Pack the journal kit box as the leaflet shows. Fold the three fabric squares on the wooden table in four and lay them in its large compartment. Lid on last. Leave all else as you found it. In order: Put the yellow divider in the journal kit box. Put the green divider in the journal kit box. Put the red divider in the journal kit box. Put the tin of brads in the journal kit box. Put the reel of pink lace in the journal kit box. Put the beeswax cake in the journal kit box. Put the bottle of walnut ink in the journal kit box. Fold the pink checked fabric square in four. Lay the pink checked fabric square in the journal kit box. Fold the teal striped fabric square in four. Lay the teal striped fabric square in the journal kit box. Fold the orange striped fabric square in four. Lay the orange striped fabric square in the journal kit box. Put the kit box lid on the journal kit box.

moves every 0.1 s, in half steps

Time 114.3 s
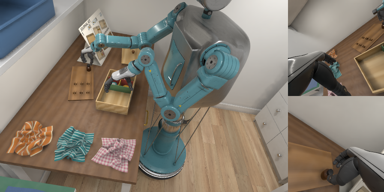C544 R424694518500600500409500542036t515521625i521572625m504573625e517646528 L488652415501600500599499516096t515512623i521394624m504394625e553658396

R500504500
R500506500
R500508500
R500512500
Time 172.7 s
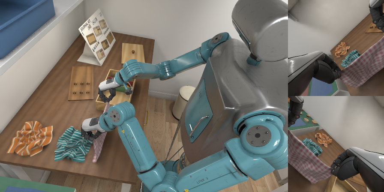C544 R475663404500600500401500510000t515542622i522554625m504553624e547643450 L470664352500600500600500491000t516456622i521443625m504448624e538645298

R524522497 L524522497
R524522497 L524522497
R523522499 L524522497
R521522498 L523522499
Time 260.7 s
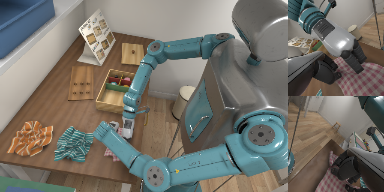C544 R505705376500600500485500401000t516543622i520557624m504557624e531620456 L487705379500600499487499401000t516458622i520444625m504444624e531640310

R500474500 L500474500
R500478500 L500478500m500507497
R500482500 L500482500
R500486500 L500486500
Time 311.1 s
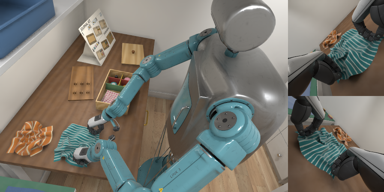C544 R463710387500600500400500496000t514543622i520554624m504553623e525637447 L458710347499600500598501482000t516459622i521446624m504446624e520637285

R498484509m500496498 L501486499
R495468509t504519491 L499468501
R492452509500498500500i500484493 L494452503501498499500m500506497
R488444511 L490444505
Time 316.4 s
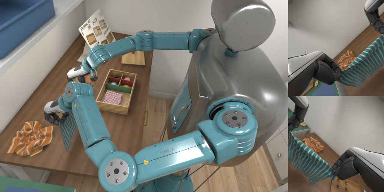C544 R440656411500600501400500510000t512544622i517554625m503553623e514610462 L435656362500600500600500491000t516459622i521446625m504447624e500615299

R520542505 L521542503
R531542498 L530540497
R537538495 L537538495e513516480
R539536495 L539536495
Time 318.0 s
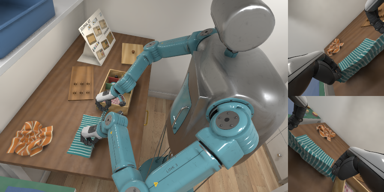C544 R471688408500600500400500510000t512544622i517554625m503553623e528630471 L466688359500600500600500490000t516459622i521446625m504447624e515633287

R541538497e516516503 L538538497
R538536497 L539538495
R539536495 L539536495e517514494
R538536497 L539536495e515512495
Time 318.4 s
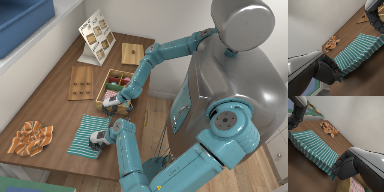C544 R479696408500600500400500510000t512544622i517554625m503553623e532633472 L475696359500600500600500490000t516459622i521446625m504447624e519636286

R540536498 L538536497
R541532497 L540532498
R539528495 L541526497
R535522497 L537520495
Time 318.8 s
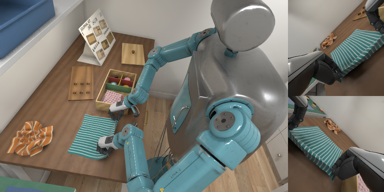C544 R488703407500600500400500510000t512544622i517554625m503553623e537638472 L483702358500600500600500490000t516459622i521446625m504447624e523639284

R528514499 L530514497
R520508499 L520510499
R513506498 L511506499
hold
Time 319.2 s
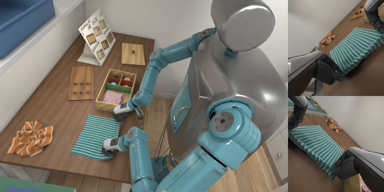C544 R492705406500600500400500510000t512544622i517554625m503553623e539640472 L488705357500600500600500490000t516459622i521446625m504447624e526641284

hold
R500500500
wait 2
R501500501t506519492i502484494 L501500501t502480492
Rt505510496i503490496m501500500 L501502501t501488495i499508496m500501499
R501500501t503496500i503501499m501506501 Lt500502500i500497500m500494501
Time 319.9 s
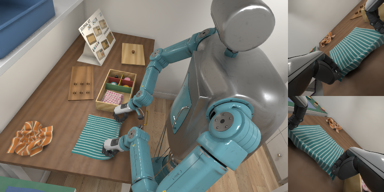C544 R493705406500600500400500510000t513543622i519555625m504554624e539640473 L488705357500600500600500490000t516458622i521445625m504446624e526641284

Rt502487502i502509500m501510501 L503502500499498501500t499511502i500491501m500490502
Rt502485502i501510500m500510501 Lt499513502i501490501m500490501
Rt501488502i501509501m500506501 L501500501500500500500
R500502500t500495501i501503501 L499500501i500497500m500498500
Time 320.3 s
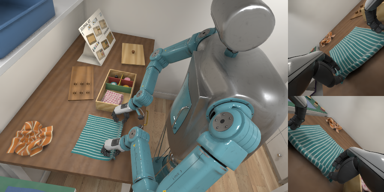C544 R493705407500600500400500510021t515529624i521564625m504564625e539640473 L488705358500600499600500491020t515470624i521435625m504435625e526642284

Rt500499500 Lt500501500
Rt500501500 Li500501500
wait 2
R501494499t500494500i500506500m500506500e493494502 L500496500t500506500i500494500m500494500
R503490500 L503490500
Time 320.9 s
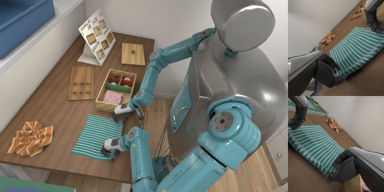C544 R493705406500600500400500510022t515528624i521565626m504566625e539639473 L488705358500600499600500491022t515472624i521435625m504435625e526642284

R504482501 L504482498
R506474500 L504474498
R501466499500498500500 L500466500e490486493
R493462499 L493464502e484484497
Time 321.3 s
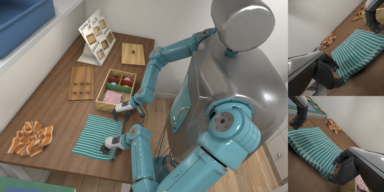C544 R494700406500600500400500509032t515523624i521570626m504570625e538638474 L489700357500600500600500491031t515476624i521430625m504430625e525640283

R477466501 L479468502500500500500
R465476503 L465474503
R455478505 L453478504
R451480504 L452480505
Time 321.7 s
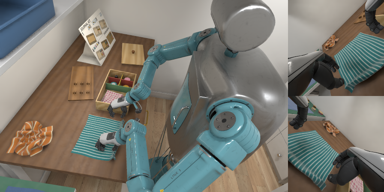C544 R487694407500600500400500509032t515523624i521570626m504570625e535635474 L482694358500600500600500491032t515476624i521430625m504430625e521637284

R451482504 L451482504
R455484502e477480493 L453484504
R460486502 L461486505
R468488503 L469488504
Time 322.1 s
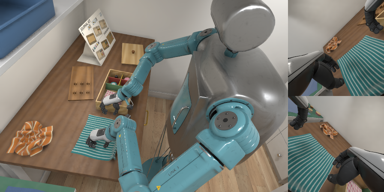C544 R477690408500600500400500509032t515523624i521570626m504570625e530631473 L473690359500600500600500491032t515476624i521430625m504430625e517635286

R479492502 L479490502501500501500
R489494501500500500500 L489494501e493490499
R494498500 L493498499
L496500499
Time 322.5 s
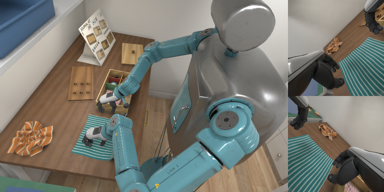C544 R474689408500600500400500509032t515523624i521570626m504570625e529630472 L469689359500600500600500491032t515476624i521430625m504430625e516633287

hold
hold
hold
R501504501 L501504499
R501508501500502500500 L501508499500502500500
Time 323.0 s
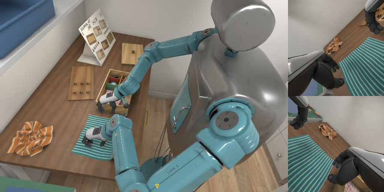C544 R474689408500600500400500509032t515523624i521570626m504570625e529630472 L469689359500600500600500491032t515476624i521430625m504430625e516633287

R503516503 L497516497
R503524503500504500500 L496524496500504500500
R504534504500504500500 L496534496500506500500
R506540505500506500500 L495540493499506499500
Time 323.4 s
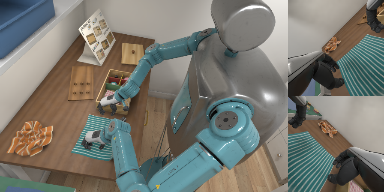C544 R475695409500600500401500512032t515523624i521570626m504570625e531632471 L468695358500600500599500487032t515476624i521430625m504430625e517634286

R505542507500506500500 L497542494
R503542506500504500500 L497542494500504500500
R503536503500502500500 L497536497
R501528501 L500528500
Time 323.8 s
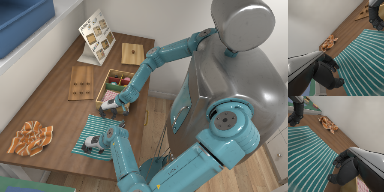C544 R476703410500600500401500515032t515523624i521570626m504570625e533636470 L468703358500600500599500485032t515476624i521430625m504430625e519637287

R500518500 L501518501
R500512500e497500497 L500512500
R500506500
hold
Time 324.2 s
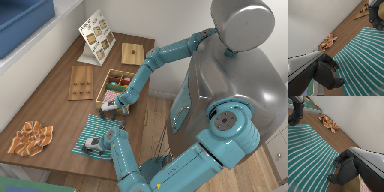C544 R476706410500600500401500515032t515523624i521570626m504570625e533637469 L468706358500600500599500485032t515476624i521430625m504430625e519638288

hold
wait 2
R500504500 L500504500
R500508500 L500506500
R500510500 L500510500
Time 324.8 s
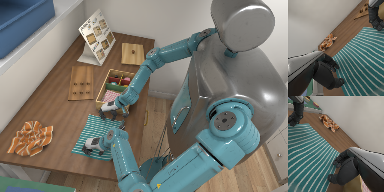C544 R476707410500600500401500515032t515523624i521570626m504570625e533637469 L468706358500600500599500485032t515476624i521430625m504430625e520638288

R500510500 L500512500
R500512500 L500512500500498500500
R500512500 L500510500
R499508499 L500508500e497498500
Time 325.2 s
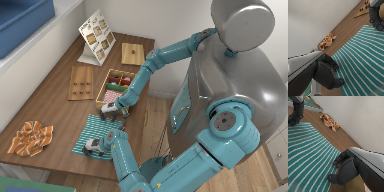C544 R476709410500600500401500515032t515523624i521570626m504570625e534638468 L468709358500600500599500486032t515476624i521430625m504430625e520639289

R499504499499500501500 L500504500501500501500
hold
L500500500
hold
R499500501
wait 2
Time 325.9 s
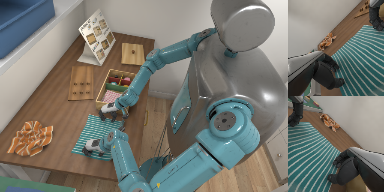C544 R475709410500600500401500515032t515523624i521570626m504570625e534638468 L468709358500600500599500486032t515476624i521430625m504430625e520639289

R499500501
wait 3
L500502500
R500504500 L500506500
R500508500 L500508500
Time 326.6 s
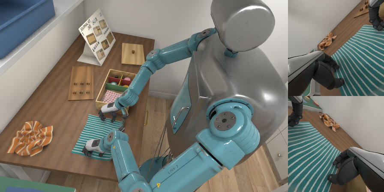C544 R475710410500600500401500515032t515523624i521570626m504570625e534638468 L468710358499600500599501486031t515477624i521430625m504430625e520639289

R500510500 L500510500
R501512501 L500512500
hold
R501510501t501503500i500498500m500499500 L500510500t501497500i500501500
Rt501512498i499492498m500497499 Lt501488497i500507498m500503499
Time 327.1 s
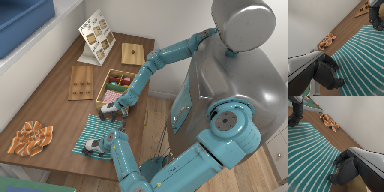C544 R475710410500600499401500515032t515523624i521570625m504570625e534638468 L468710358499600500599501486032t515477624i521431625m504430625e520639289

Rt502520495i499487497m500494498 Lt502478494i499513496m501506498
R501508501t502522494i499486496m500493498 L501508499t503476493i499514496m501508498
Rt502518494i500489497m500493499 Lt502483495i500511497m500506499
R503506500i500492498m500494500 L503506500i500507499m500505500
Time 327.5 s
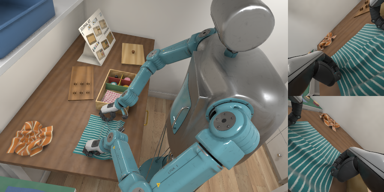C544 R475710410500600500401500515002t517543620i520557622m504563623e534639468 L468711358499600500599501486001t517457619i520442622m505438622e520640289

Rt500505499i500495499m500497500 Lt500495499
R501508499t500501501i500498500m500499501 L501508501t500498500i500504500
Rt499498502i500499501 Lt499501501i500502500m500500501
R503510500t499496502i500500501 L503510500t499503502i500500501
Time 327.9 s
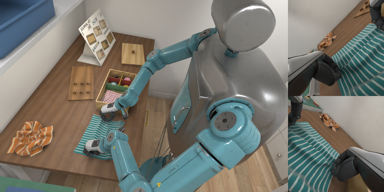C544 R475710410499600500401499515002t516541621i520556623m504560623e534639467 L467710358499600501599501486001t516458621i521444623m505441623e520640289

Ri500501501m500501501 Lt499503502m500499501
Rt499495501i500503501m500502501 Lt499505502i500497502m500498502
Rt499493503i501505502m500503502 Lt499507503i501494502m500496502
R503510500t500498501i501502501m500502501 Lt500501501i500498501m500498501
R503510500t500504500i500499500m500500501 L501510499t500495499i500501500m500501500
Rt501507498i500496499m500498500 L501510499t501494498i500503499
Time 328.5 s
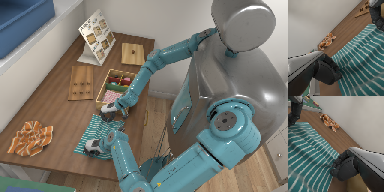C544 R475710410499600500401499515002t516541622i521556624m504560624e534639467 L467710358499600501599501486001t516458622i521444624m505441624e520640289

R503510500t501512496i500493498m500496499 Lt501489496i500507498m500504499
Rt502518492i499489495m500494498 Lt502483493i500511496m500505499
Rt502518492i499488495 Lt502483492m500505498
Rt502518492m500496499 Lt502482492i499512496m500504499
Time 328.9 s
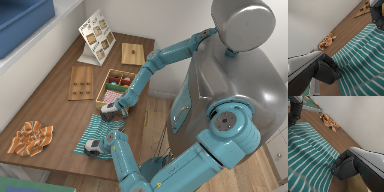C544 R475710410499600500401499515000t515543622i521556624m504555623e534639467 L467710358499600501599501486000t516457622i521444624m505446622e520640289

hold
Ri500487495 Li499512495
Rt503518492m500497499 Lt502481492i499513495m500503499
Ri499486495
Rt502518492
Rt502519492m500497499 Li499514495
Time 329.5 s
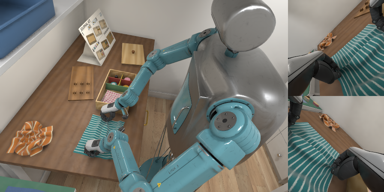C544 R475710410499600499401499515000t515543622i521555624m504554623e534639467 L468710358499600501599501486000t516456622i521444624m504446623e520640289

Rm500496498 Lt502481491
Ri499486494 Li499514494m500504499
Ri499485494 Lt502480491
Rt503520491
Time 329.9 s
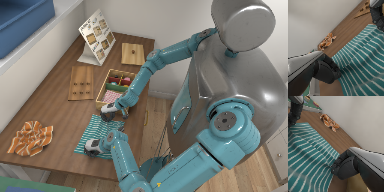C544 R475710410499600499401499515000t515543622i520555624m504554623e534639467 L467710358499600501599501486000t515456622i520444624m504446623e520639289

hold
R503510503 L504510498i500515494
R503506503 L504506498
R501500501 L504500498
R501490501 L503488500
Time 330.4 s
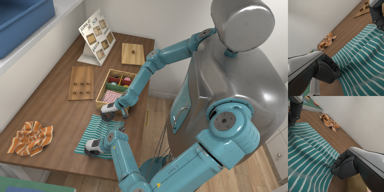C544 R475710410500600500401500515000t515543623i520556625m504554623e534639468 L468710358500600501599501486000t516456622i521444624m504446624e520639289

R500476500501500499500 L500476500499500499500t502480491
R499464501501500499500 L499464499
R497458500 L499458499499502499500i499515494m500504498
R494454500 L499456499498502496500
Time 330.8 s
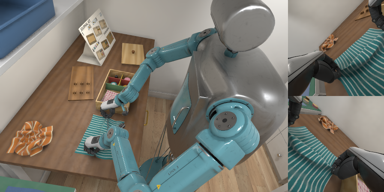C544 R475702410500600500401500515000t515544622i520556625m504554623e533637469 L468702358500600500599500485000t515455623i521443625m504446624e519637287

R492454500 L493452502499500499500m500505498
R489456501501500501500e486478506 L493456502500498503500t503480491i499517493
R484458499502498507500e486478506 L489458501500498506500
R480458501502498510500 L485458502500498508500
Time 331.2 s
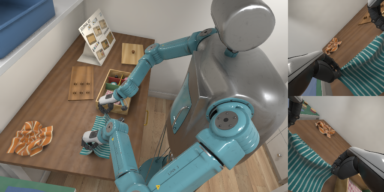C544 R472692410497600501401497514000t515544622i520556625m504554623e531632471 L465692358498600500599502486000t516455623i523444625m504447624e517634286

R479460502502496510500 L482460502502498510500e489486498
R478460504502496510500 L480460504501496511500t502480490
R476462503502498510500m501496499 L482460502501496511500
R476462503502498510500 L480460504502498510500
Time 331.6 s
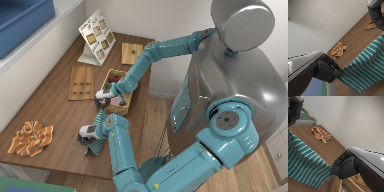C544 R466684411490599502401489512000t515544622i520556625m504553623e529629472 L461683359490599501599510489000t516455623i523444625m504447624e515632286

R480464501500496508500 L482466502500498508500
R483470501500496508500i500484493 L487472502500498508500
R486478501m500496498 L490478502502498507500
R490486502500500503500 L492486500
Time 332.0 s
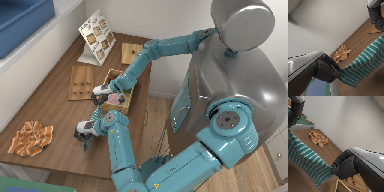C544 R463678411485599502402485510000t515544623i522555625m504553623e528627473 L458678359484599501598516490000t516455623i523444625m504447624e514630286

R496492502500500503500t503520491 L494492500
R499498501i497485494
hold
hold
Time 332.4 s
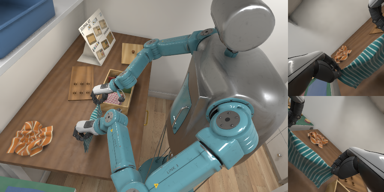C544 R463677411484599502402484509000t514544623i520555625m504553623e528627474 L458677359484599501598516490000t516455623i523444625m504447624e514630286

Rt504521490i499484493m500495498
hold
hold
hold
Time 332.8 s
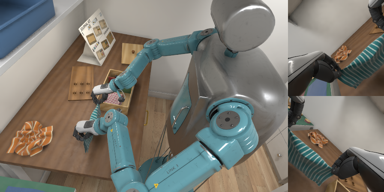C544 R463677411484599502402484509000t513544623i519555625m503553623e528627474 L458677359484599501598516490000t516455623i523444625m504447624e514630286

hold
hold
R501500499
hold
hold
